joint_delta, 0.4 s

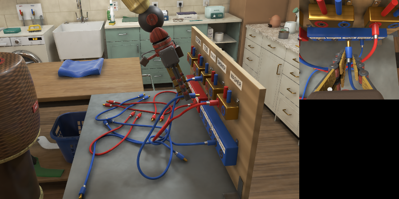R joints 9 35 25 81 -11 14 0, 771 -135 259, 39 -11 -91, 0 -99 12, 16. Torso joints 478. Base. Camera 593 -995 664, 5 90 -44, 100 -8 -4

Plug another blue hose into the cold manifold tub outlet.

R503529513482482475515484
